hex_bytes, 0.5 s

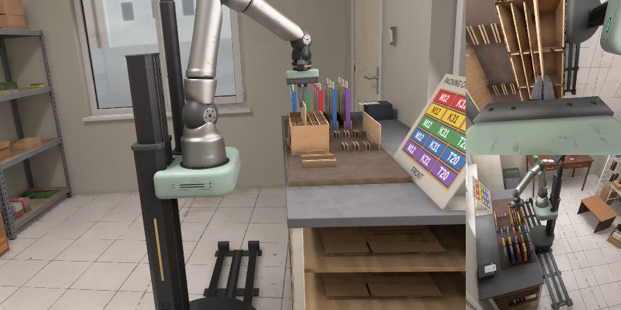R 239 220 1496, 0 100 -1, -99 0 10, 2. Base. Camera 1251, -2 25 97, 100 7 0

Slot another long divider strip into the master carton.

80E7FEA7B7FA7DA800FFF800800800
